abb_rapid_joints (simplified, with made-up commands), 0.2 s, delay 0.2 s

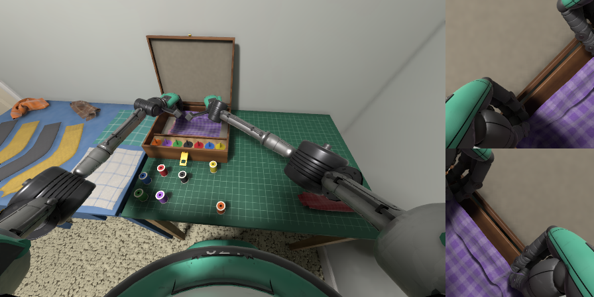R joints 59 1 -65 53 0 -42 53, 692 57 87, 41 0 -91, 88 25 40, 0, tips 15 39 125, 21 52 126, 4 50 125, -12 47 122, -28 49 109. L joints 46 29 -39 67 37 -31 3, 708 215 87, 40 -4 -92, -87 29 -39, 0, tips 16 -43 123, 21 -57 125, 5 -55 124, -13 -51 122, -28 -53 109. Torso joints 301. Base. Head 0 48. Camera 108 0 550, 61 0 -79, 0 -100 0
T_ROB_R: MoveAbsJ [59.4,1.0,-64.7,52.7,-0.4,-41.9,53.2], v10, fine, tool0;
T_ROB_R: g_MoveTo 0.0;
T_ROB_R: Set_thumb [15.3,38.8,124.5];
T_ROB_R: Set_index [20.8,52.1,126.2];
T_ROB_R: Set_middle [4.0,50.3,125.1];
T_ROB_R: Set_ring [-12.4,46.6,121.6];
T_ROB_R: Set_little [-27.7,48.8,108.9];
T_ROB_L: MoveAbsJ [46.0,29.2,-38.7,66.7,36.9,-30.8,3.3], v10, fine, tool0;
T_ROB_L: g_MoveTo 0.0;
T_ROB_L: Set_thumb [16.2,-42.7,123.0];
T_ROB_L: Set_index [21.3,-56.8,124.9];
T_ROB_L: Set_middle [4.5,-55.1,124.3];
T_ROB_L: Set_ring [-12.5,-51.1,121.8];
T_ROB_L: Set_little [-27.7,-53.4,109.3];
Set_torso [301.3];
Set_base [0.0,0.0,0.0];
Set_head [0.0,48.1];

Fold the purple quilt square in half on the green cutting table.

T_ROB_R: MoveAbsJ [58.2,1.9,-64.6,55.4,1.6,-44.3,51.9], v60, fine, tool0;
T_ROB_R: Set_thumb [16.2,48.7,121.6];
T_ROB_R: Set_index [20.3,45.2,123.4];
T_ROB_R: Set_middle [4.3,48.9,124.5];
T_ROB_R: Set_ring [-12.4,46.5,121.6];
T_ROB_R: Set_little [-27.6,48.7,108.9];
T_ROB_L: MoveAbsJ [45.1,30.0,-38.8,68.4,36.9,-33.3,4.0], v40, fine, tool0;
T_ROB_L: Set_thumb [16.1,-46.4,121.8];
T_ROB_L: Set_index [20.5,-54.0,123.6];
T_ROB_L: Set_middle [4.5,-54.7,124.3];
T_ROB_L: Set_ring [-12.5,-51.0,121.8];
Set_base [-0.1,0.3,0.0];
